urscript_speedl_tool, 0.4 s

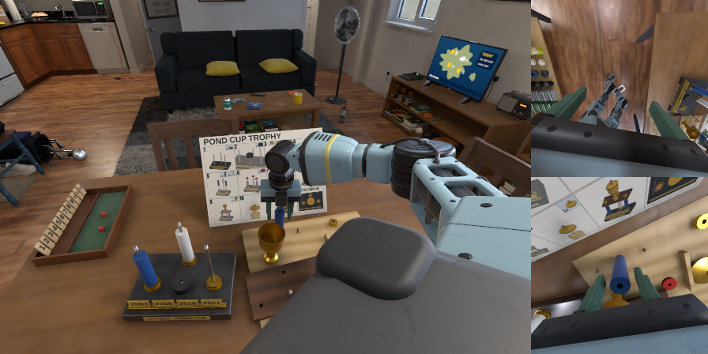R 42 562 559, 0 100 0, 100 0 1, 50. L -351 215 -110, -1 100 -1, 7 1 100, 110. Base. Head -46 37. Camera 1415, 0 60 80, 100 0 0

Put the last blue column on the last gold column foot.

speedl(in_tool([0.000, 0.000, 0.000, 0.00, 0.00, 0.00]), a=5) # right
rq_move(227) # right
speedl(in_tool([0.000, 0.000, 0.000, 0.00, 0.00, 0.00]), a=5) # left
rq_move(0) # left
set_base([0.000, 0.000, 0.000])
set_head([0.00, 0.00])
